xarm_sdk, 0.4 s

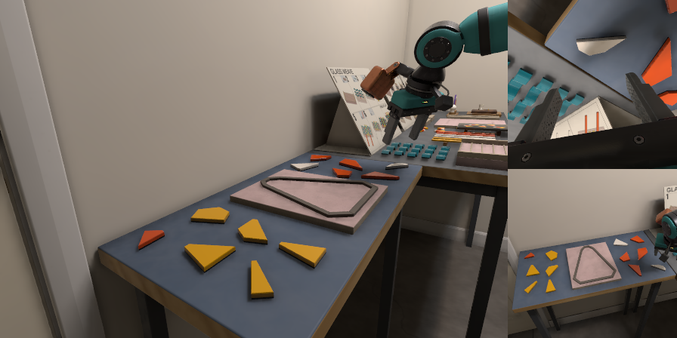R 584 88 80, 34 -15 -93, 32 95 -4, 75. Camera 229 828 229, 77 -57 -29, -61 -79 -4
arm.set_servo_cartesian([584.5, 88.4, 79.8, -177.7, 21.8, 162.1])
arm.set_gripper_position(580)

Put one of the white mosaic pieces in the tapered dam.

arm.set_servo_cartesian([581.6, 108.4, 40.3, -180.0, 28.2, 157.2])
